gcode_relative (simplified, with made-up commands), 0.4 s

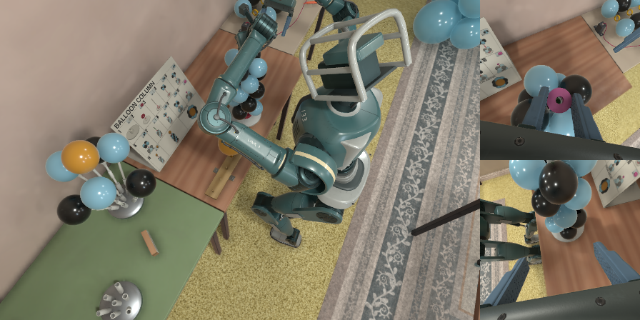R 393 -308 343, 0 60 -80, 100 -1 -1, 91. L 412 -118 405, 45 -40 -80, -67 -74 0, 32. Base. Camera 54 639 1144, 21 -41 -89, -89 -46 0

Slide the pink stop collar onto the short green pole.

T2 G91 G1 X0.0 Y-0.2 Z-15.4 A0.0 B0.0 C0.0 S29.6
